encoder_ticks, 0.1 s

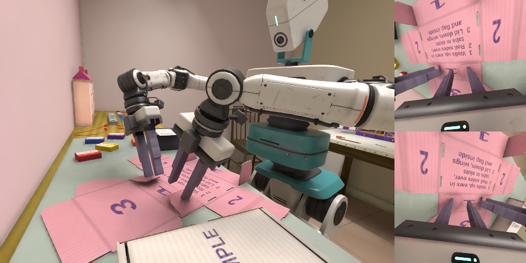R joints 97 21 -103 62 -57 73 -156, 564 -52 844, -9 41 -91, -18 89 42, 42. L joints 85 32 -82 86 -84 73 -116, 541 55 844, 9 -41 -91, -19 89 -42, 42. Torso joints 249. Base. Camera 767 433 1072, -56 -80 -21, -82 56 6
3152,2288,882,2756,1403,2884,268,42,3018,2410,1116,3022,1093,2876,730,42,249,0,0,2048

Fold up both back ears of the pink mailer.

3145,2287,881,2753,1401,2880,265,42,3012,2409,1114,3019,1089,2869,728,42,249,0,0,2048
